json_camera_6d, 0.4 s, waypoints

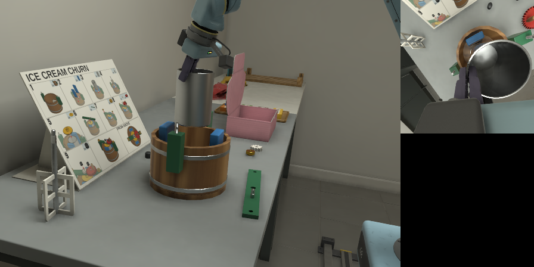R -35 -133 883, -38 81 45, 53 -20 82, 4. Base. Camera 407, 7 -96 -28
{"arm": {"position": [-0.035, -0.133, 0.883], "rotation": [-0.757, -0.551, 0.350, 0.529, -0.203, 0.824], "gripper": 0.004}, "base": [0.000, 0.000, 0.000]}

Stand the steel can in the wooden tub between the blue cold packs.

{"arm": {"position": [-0.043, -0.047, 0.909], "rotation": [-0.758, -0.551, 0.349, 0.529, -0.207, 0.823], "gripper": 0.000}, "base": [0.000, 0.000, 0.000]}
